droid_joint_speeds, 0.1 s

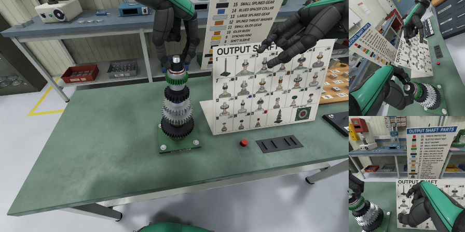R joints 106 76 -66 122 -84 61 -118, 501 -158 300, 0 62 -79, 100 0 0, 32, tips 16 15 125, 15 79 126, 6 44 74, -10 40 66, -21 39 60. L joints 114 44 -67 113 93 -81 25, 469 39 297, -1 0 -100, -68 73 1, 33, tips 15 -23 123, 23 -72 125, 5 -71 125, -10 -40 63, -22 -40 57. Torso joints 155. Base. Camera 192 10 432, 66 9 -75, 11 -99 -3

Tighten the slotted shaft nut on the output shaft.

[0.00, 0.01, 0.00, 0.00, 0.01, 0.00, -0.01, 0.67, 0.000, 0.000, 0.000, 0.000, 0.000, 0.000, 0.000, 0.000, 0.000, 0.000, 0.000, 0.000, 0.000, 0.000, 0.000, 0.43, -0.47, -0.36, 0.10, -0.66, -1.00, 2.44, 0.70, 0.000, -0.040, 0.000, 0.010, 0.037, 0.000, 0.010, 0.058, 0.000, 0.000, 0.000, 0.021, 0.003, 0.011, 0.025, 0.000, 0.000, 0.000, 0.00]
